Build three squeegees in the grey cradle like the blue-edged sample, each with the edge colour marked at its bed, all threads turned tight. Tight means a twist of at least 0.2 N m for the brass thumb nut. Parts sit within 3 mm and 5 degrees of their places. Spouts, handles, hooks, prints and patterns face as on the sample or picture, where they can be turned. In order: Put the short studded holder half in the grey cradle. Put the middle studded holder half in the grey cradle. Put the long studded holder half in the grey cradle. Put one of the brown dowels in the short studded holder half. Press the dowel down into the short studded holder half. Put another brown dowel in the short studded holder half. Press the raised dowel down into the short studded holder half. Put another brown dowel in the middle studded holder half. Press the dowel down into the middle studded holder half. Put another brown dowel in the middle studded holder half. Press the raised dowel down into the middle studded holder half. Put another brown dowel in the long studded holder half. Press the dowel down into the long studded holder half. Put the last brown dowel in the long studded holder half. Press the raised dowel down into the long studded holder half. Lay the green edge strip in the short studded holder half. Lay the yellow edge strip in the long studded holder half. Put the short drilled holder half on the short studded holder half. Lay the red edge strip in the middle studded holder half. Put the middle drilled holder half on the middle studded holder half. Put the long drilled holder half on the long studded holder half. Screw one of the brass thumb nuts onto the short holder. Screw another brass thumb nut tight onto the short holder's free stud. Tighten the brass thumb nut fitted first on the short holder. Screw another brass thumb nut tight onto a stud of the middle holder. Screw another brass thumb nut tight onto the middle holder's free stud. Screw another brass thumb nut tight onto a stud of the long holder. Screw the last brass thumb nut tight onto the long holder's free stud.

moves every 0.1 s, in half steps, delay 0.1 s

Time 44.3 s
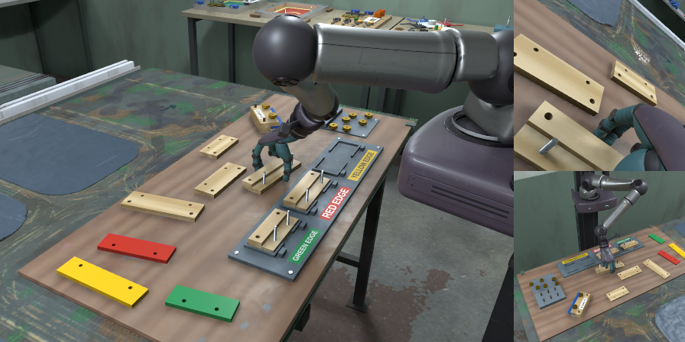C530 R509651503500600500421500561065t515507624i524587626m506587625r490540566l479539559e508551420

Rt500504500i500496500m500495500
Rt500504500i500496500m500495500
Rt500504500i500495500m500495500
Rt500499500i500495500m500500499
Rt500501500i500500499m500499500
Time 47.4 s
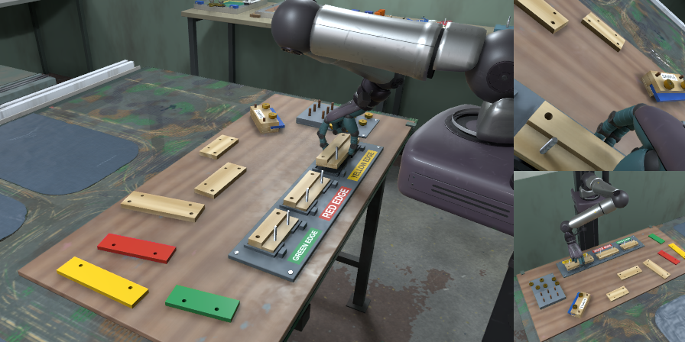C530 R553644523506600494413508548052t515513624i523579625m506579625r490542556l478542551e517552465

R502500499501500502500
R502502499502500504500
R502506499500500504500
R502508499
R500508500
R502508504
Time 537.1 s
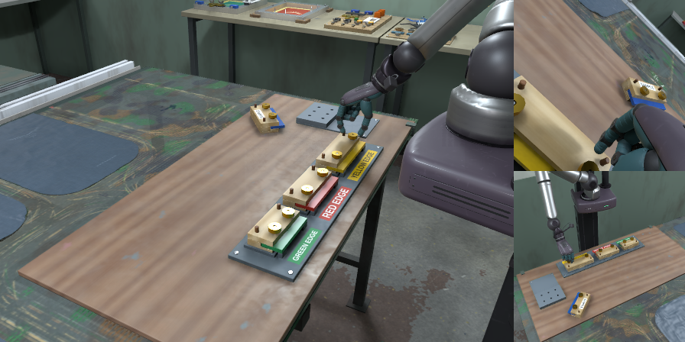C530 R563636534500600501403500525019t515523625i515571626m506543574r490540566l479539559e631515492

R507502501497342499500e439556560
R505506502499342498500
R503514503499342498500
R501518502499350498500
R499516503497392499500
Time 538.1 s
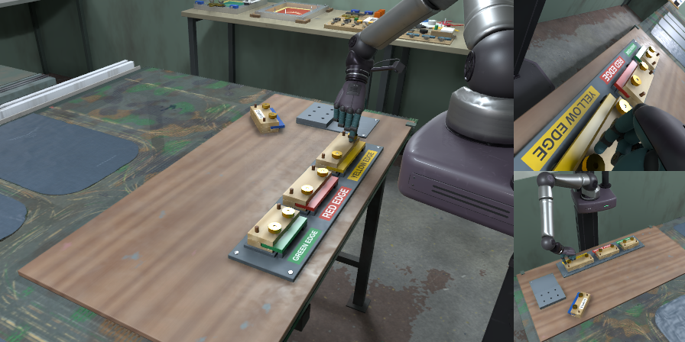C530 R564639534500600500466500406019t515523625i515571626m506543574r490540566l479539559e610531508

hold
Rt500506500i500494500
R499498498
Ri500493500
Rt499505500i500493500
Rt500502500i500498500
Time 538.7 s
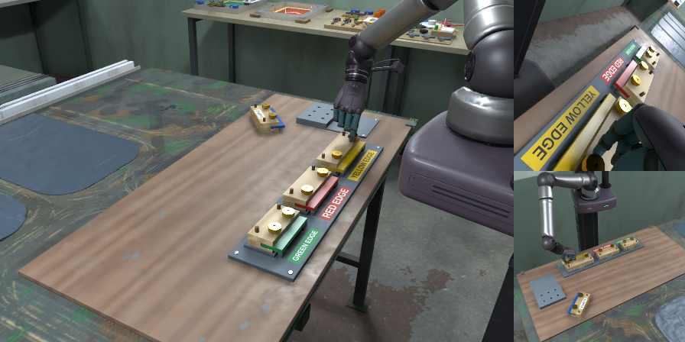C530 R564639534500600500466500406011t516528625i515566626m506543574r490540566l479539559e610531508

Rt500507498i501492497m500500499
Rt501514496i502485495m500500497r500500497l500500497
Rt501519494i503480493
R501498497500524500500m500500497r500500497
R501498497500568500500t501519494i503480493m500500497r500500497l501501498
R501498497501608502500m500500497l501501498
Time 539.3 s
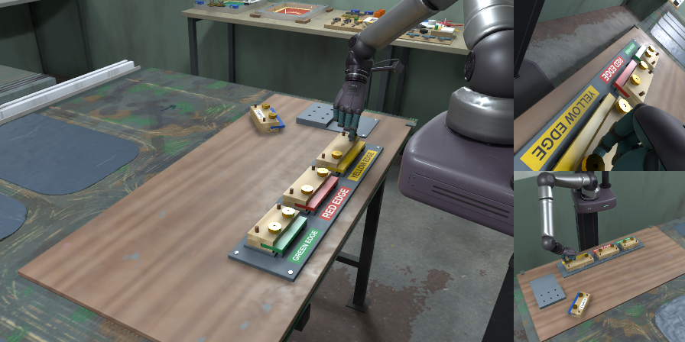C530 R563639534500600500464500407009t515530624i515563626m507543571r490540563l479540557e610531508

R501498497501634502500m500500497r500500497l501501498
R499498498501644502500t503519494m500500497r500500497l500500498
R499498498500648500500
R499498498500648500500t504519494m500500497r500501497l500500498
R501498497501648502500
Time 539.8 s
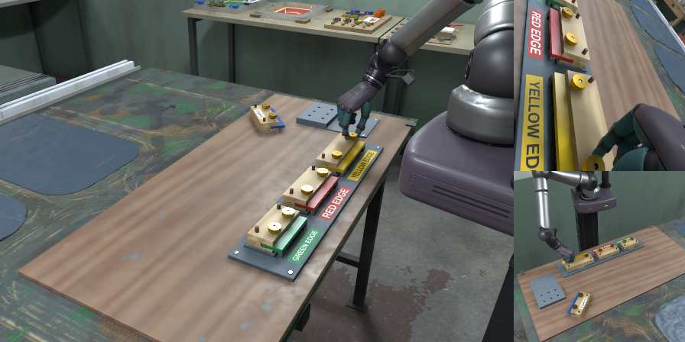C530 R563639534500600500406500466009t514529625i515562625m507544567r490540559l479540554e625523500

R501498497501648502500
R503498497501648502500i503483494m500501498r499501499l500501499
R502498495500646500500e540520487
R502498495500646500500
R500498496500646500500r500502499
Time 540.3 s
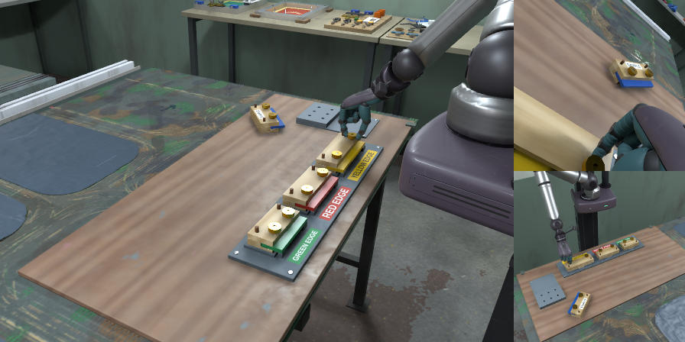C530 R563639535500600500422500563010t514528625i515562625m507544563r490541556l478541552e634518493

R500498496500648500500t504521493l500500499e468556548
R500498494502648499500
R498498494501648497500e419558566
R498498496501646497500
R498498496499646498500t504519494i503482494e413566556
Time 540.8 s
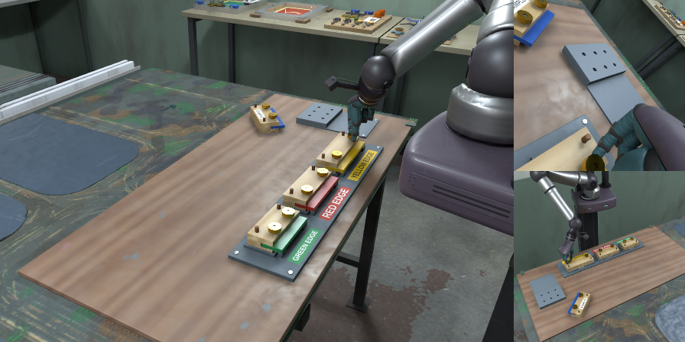C530 R564639534499600500513500599009t515529624i516562626m507545563r490543556l478542551e629528501

R497498497499646498500
R496498495499648498500
R494498496499648498500e438568533
R495500498500648500500
R497500497500646500500e459546517
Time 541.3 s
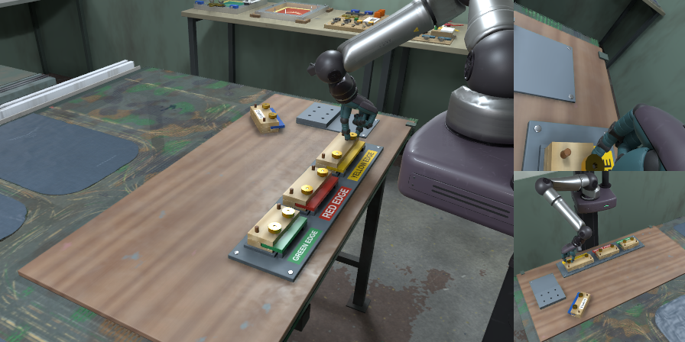C530 R564639534499600501591500541009t515529624i516563626m507545563r490543556l478542551e614541510

R497500499500646500500
R497498499498648501500
R497498499498648501500
R498500501499648503500
R498500501501648502500
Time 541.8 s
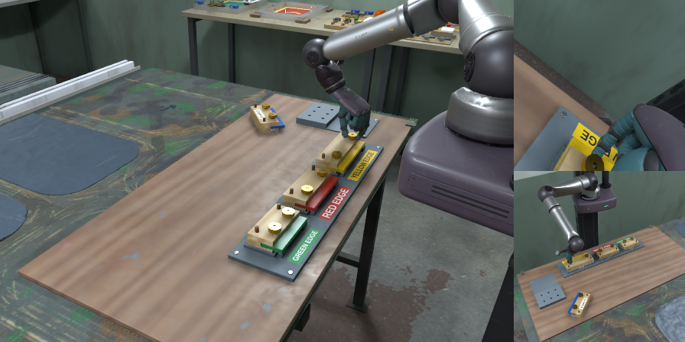C530 R564639534500600501583500444009t515529624i516562626m507545563r490543556l478542551e610549512

R498500501501648502500
R500500500501648502500
R500500500499648503500e606528464
R500500500501648502500
R500498500499624503500
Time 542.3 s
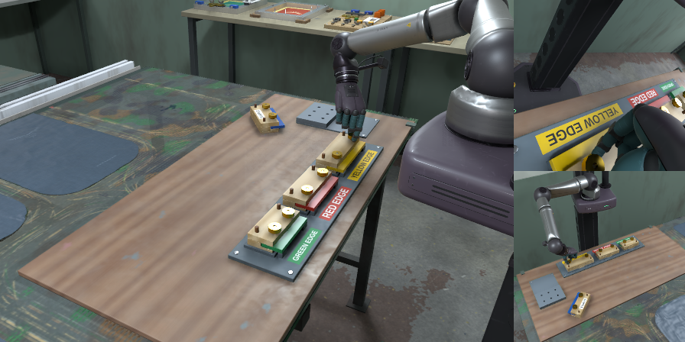C530 R564639534501600501497501400009t515529624i516562626m507545563r490543556l478542551e623555509

R500498500499582503500t505520494
hold
hold
hold
hold
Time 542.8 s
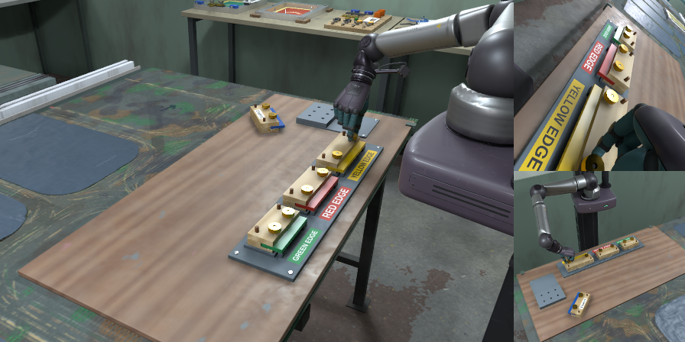C530 R563639534500600499444499417009t516529624i516563626m507545563r490543556l478542551e636556504

R499498498502498499500t503515496i501486496
R499498498502496499500t501505499i500495499
R499498498502490499500t500499500i500501500
R499496498500480500500t500497500i501503500
R501488497500440500500t500495500i501505500e454506524
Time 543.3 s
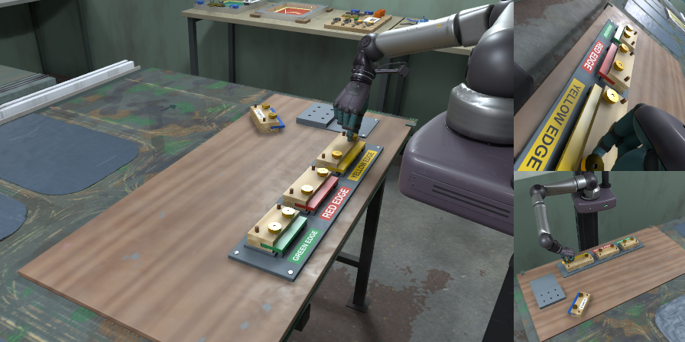C530 R563639534500600500446500416011t516528625i516564626m507545563r490543556l478542551e636556504

R501482497500396500500t499493499i500507499m500499505r500498504l500499504
R499480498502362499500t499497500i499505500m500500506l500499503
R497482499502346499500i499502500m499500507r500498507l501498505
R498488496499340498500i499500500m499500506r500500504l500500503e396462531
R499492498499340498500m500499505r500500502l500500503e406444520
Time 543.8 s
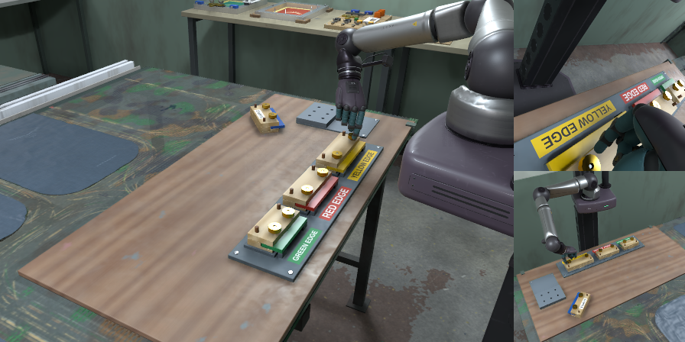C530 R563637534499600501509501400020t516522624i516571626m507544569r490541560l478540554e622555510

R501494497499338498500m500500502r500500502l500500503
R501496497501338497500m500500502l501500502
R501496497501338497500r500500502
R499496498501340497500r500500502l501500501
R499498498501340497500e513442484
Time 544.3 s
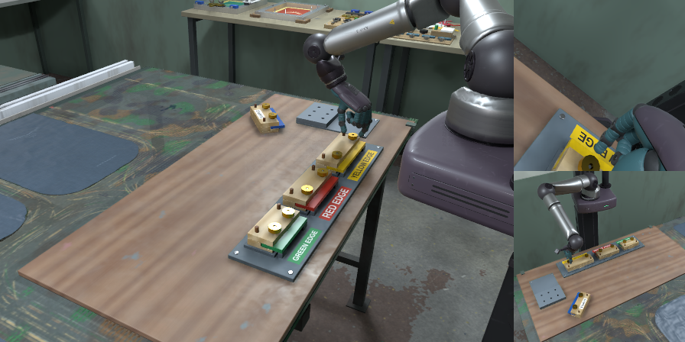C530 R563636534499600501593501464019t516523625i515571626m506543574r490541564l478540558e609543511

R499498498501340497500l500499501
R500498496501340497500
R498496496501340497500e564436462
R500498496501340497500
R500498496500340500500e595444443
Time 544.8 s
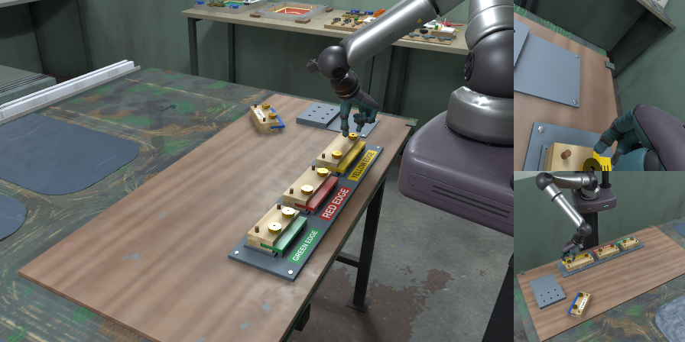C530 R563636535500600500574500568019t516523625i515571626m506543574r490541566l478539560e615531507

R500498494500340500500
R500498494500340500500e599452430
R502498495500340500500
R502498495501338502500
R504496498501338502500
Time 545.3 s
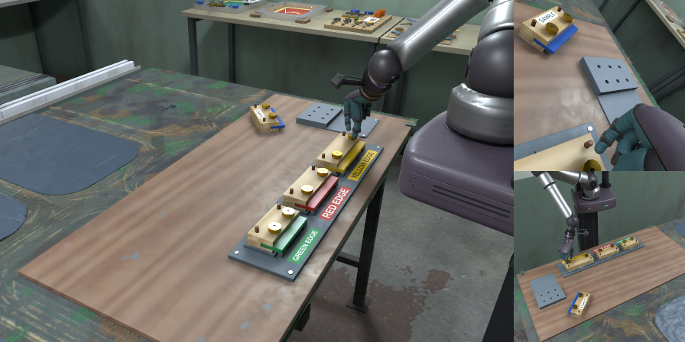C530 R563636534501600499473501596019t516523625i515571626m506543574r490541566l478539560e632520495

R504496498501340502500
R506496498501340502500
R506498498500340500500e458520535
R508498499498340501500
R507498501497340499500
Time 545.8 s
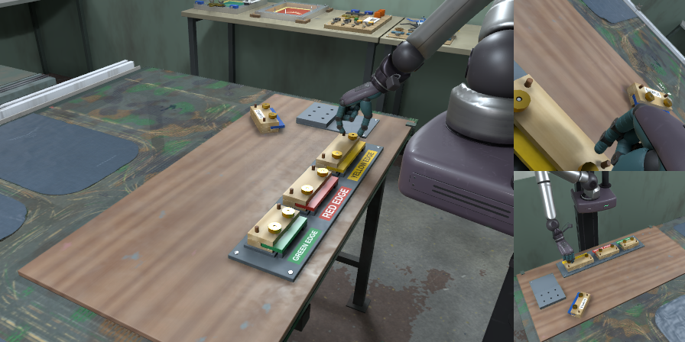C530 R562636534500600501402500518019t516523625i515571626m506543574r490541566l478539560e629515494

R505498502497340499500
R505500502499340498500
R503502503499342498500
R501506502499342498500
R499514503499342498500
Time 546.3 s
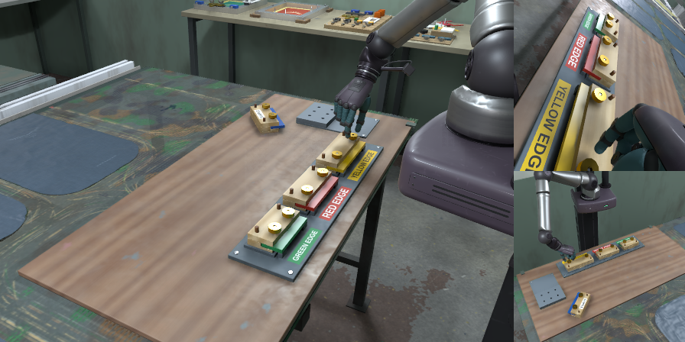C530 R564636534499600501441501419019t516523625i515571626m506543574r490541566l478539560e616526505

R496518502499348498500
R496514502499390498500
R496508502499438498500
hold
hold
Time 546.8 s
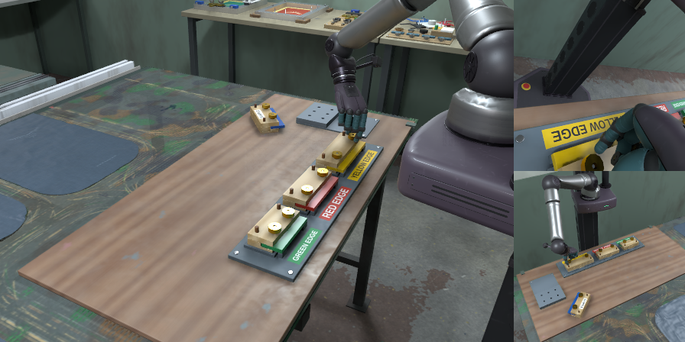C530 R564639534499600500526500403019t516523625i515571626m506543574r490541566l478539560e599532510

hold
Rt499500500
R499498498500500500500t499505500i500494500
R499498498t499505500
Rt499505500i500494500
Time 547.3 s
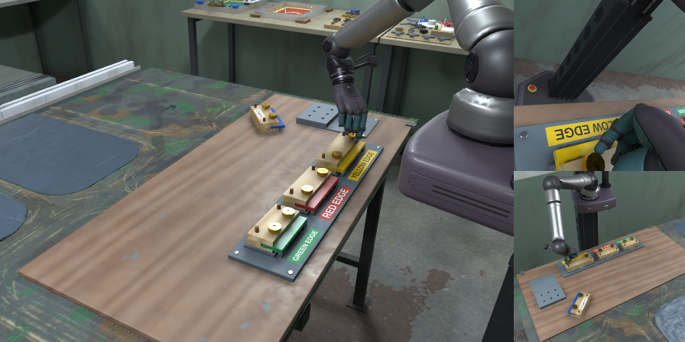C530 R563639534500600500529500404015t515526625i515568626m506543574r490541566l478539560e598532510

Rt500505500i500494500
Rt500505500i500499500
Rt500504498i500494498
Rt501511497i502487496m500500497r500500498l501500498
Rt501517494i503480493r500500497
R499498498500522500500t501518494m500500497l501500497
R499498498500566500500t501519494i503481494m500500497r500500497
R501498497500606500500m500500497r500500497l501500497
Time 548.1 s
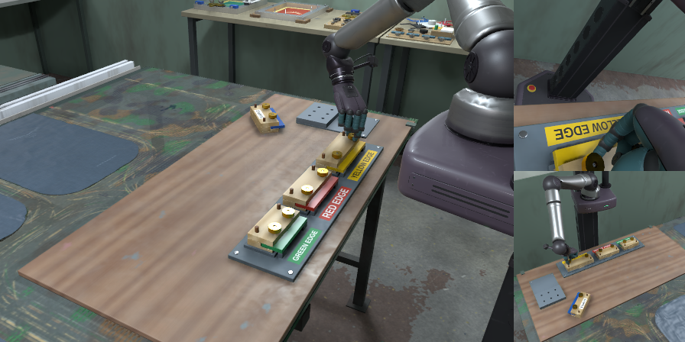C530 R563639534500600500527500404009t515530624i515563625m506544571r490541563l479539557e598533510

R501498497500630500500t503518494m500500497
R501498497500640500500t504519494m500500497r500500497l500500498
R499498498501644502500m500500497l500500498
R501498497501644502500
R501498497501644502500t504519494m500500497r500501498l500501498
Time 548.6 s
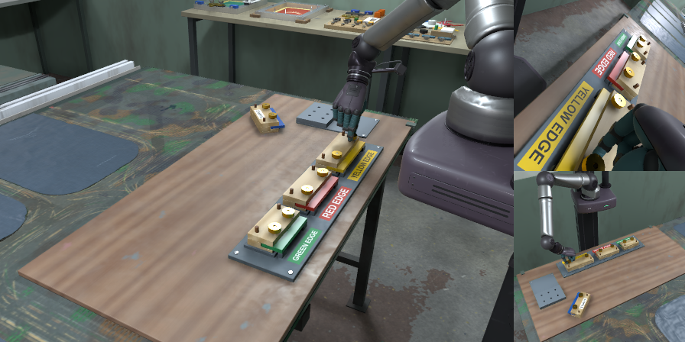C530 R563640534501600501447501415009t513529624i515563625m506544567r490540559l479539554e613529507

R501498497499644503500
R501498497499646503500
R501498497501646502500i503483494m500501498r499501499l500501499
R500498496501646502500
R500498496500644500500
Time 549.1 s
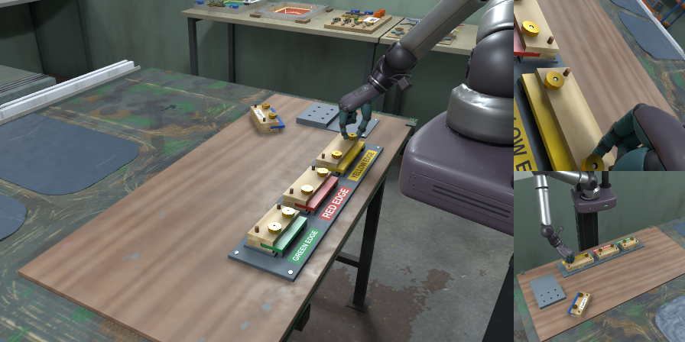C530 R563640535500600500400500498009t514529624i515562625m506544564r490541557l479540552e628520497

R500498496500644500500t504520494r500501499l500501499
R500500496500644500500e538534497
R500500494502644499500e522554517
R500500494500644500500e494564537
R498498494499644498500t507520494e460562554
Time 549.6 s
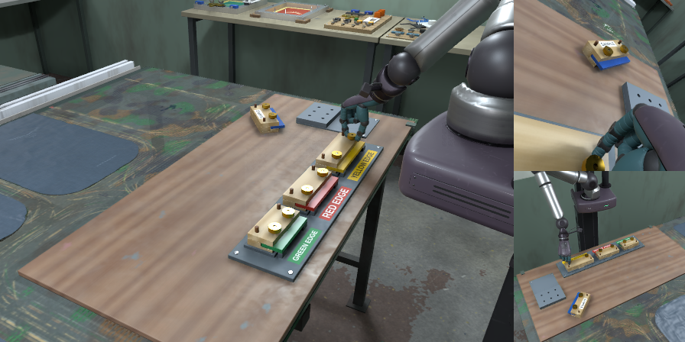C530 R563640535499600500444500583010t513529624i516562625m506545562r490543556l478542551e636522494

R498498494499644498500
R498498494501644497500e414560564
R496500495501644497500
R496498495501644497500e414566553
R494498496499644498500
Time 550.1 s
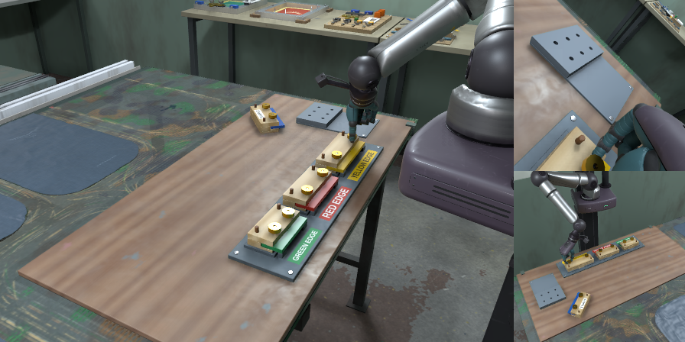C530 R564640534499600500539501592010t514529624i516562625m506545562r490543556l478542551e625533504

R495498498499644498500
R495500498499644498500t507521493e441566529
R495500498499644498500e448554522
R497500497499644498500e459540515
R497498499499644498500e467522509
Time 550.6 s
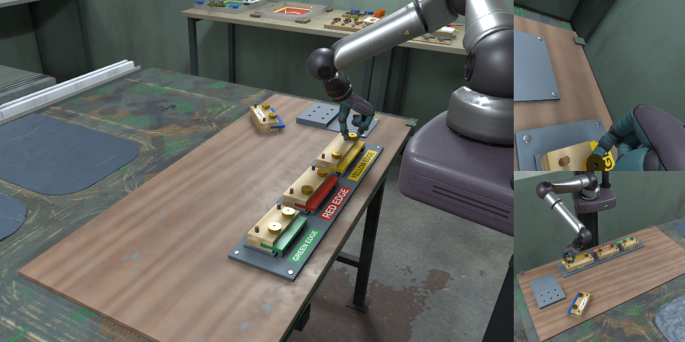C530 R564640534499600500599501517009t514529624i516563625m506545562r490543556l478542551e612545511

R498498501500644500500e481514506
R498500501500644500500
R498500501501644502500
R500500500501646502500
R500500500499646503500
